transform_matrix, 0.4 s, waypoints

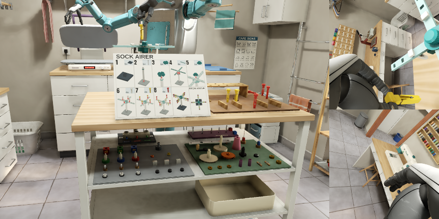R 389 -551 1312, 0 0 -100, 100 0 0, 96, tips 15 -12 123, 21 106 124, 4 106 125. L 544 231 1283, 42 2 -91, -4 100 1, 7, tips 15 -31 124, 16 -61 125, 6 -45 62. Base. Camera 1560 1115 1208, -78 -56 -27, -59 81 2
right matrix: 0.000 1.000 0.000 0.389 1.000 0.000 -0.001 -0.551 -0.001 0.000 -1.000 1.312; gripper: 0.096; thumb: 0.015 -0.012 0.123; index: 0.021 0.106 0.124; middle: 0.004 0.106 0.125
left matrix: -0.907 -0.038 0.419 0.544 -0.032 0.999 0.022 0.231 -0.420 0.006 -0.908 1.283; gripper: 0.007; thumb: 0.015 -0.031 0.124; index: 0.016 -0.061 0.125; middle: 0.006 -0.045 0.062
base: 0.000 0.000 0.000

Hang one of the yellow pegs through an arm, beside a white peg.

right matrix: -0.001 1.000 0.000 0.389 1.000 0.001 0.000 -0.551 0.000 0.000 -1.000 1.311
left matrix: -0.808 0.451 0.380 0.537 0.411 0.893 -0.185 0.106 -0.423 0.007 -0.906 1.264; gripper: 0.000; thumb: 0.017 -0.042 0.121; index: 0.017 -0.052 0.122
